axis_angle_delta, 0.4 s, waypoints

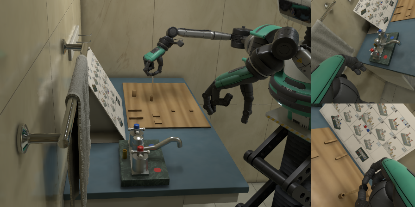R 336 -618 136, 0 0 -100, 100 8 0, 4, tips 18 33 106, 18 59 109, 7 45 63, -10 41 57, -22 41 51. L 531 174 320, 0 0 -100, -49 87 0, 69, tips 15 -4 125, 24 -89 126, 6 -89 126, -10 -40 66, -21 -39 60. Base. Camera 1053 780 669, -43 -81 -39, -89 45 5

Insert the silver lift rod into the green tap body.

right position: 1.0 1.4 7.1; rotation: -0.71 0.70 -0.08 0.5; gripper: 0.0; thumb: 0.0 0.6 -0.3; index: 0.2 -0.9 -0.5; middle: 0.0 0.0 0.0; ring: 0.0 0.1 -0.1; little: 0.1 -0.1 0.0
left position: 0.0 0.0 0.0; gripper: 6.9; thumb: 0.0 0.0 0.0; index: 0.0 0.0 0.0; middle: 0.0 0.0 0.0; ring: 0.0 0.0 0.0; little: 0.0 0.0 0.0
